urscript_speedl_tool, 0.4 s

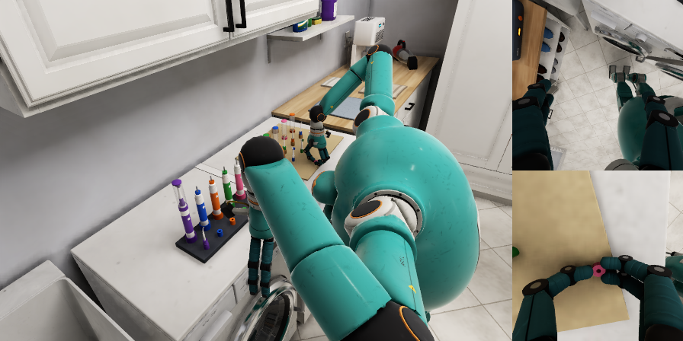R 211 763 1177, -1 100 0, 67 1 -74, 9, tips 0 -14 129, 12 12 130, -12 11 130. L -11 495 424, 0 100 -1, 27 1 96, 126, tips 0 75 145, 12 -74 147, -12 -74 147. Base. Camera 772, -4 55 83, 100 7 0

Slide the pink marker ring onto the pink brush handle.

speedl(in_tool([0.000, -0.001, -0.035, 0.00, 0.00, 0.00]), a=5) # right
rq_move(245) # right
set_thumb([0.000, 0.000, 0.000]) # right
set_index([0.000, 0.000, 0.000]) # right
set_middle([0.000, 0.000, 0.000]) # right
speedl(in_tool([0.000, 0.000, 0.000, 0.00, 0.00, 0.00]), a=5) # left
rq_move(0) # left
set_thumb([0.000, 0.000, 0.000]) # left
set_index([0.000, 0.000, 0.000]) # left
set_middle([0.000, 0.000, 0.000]) # left
set_base([0.000, 0.000, 0.000])
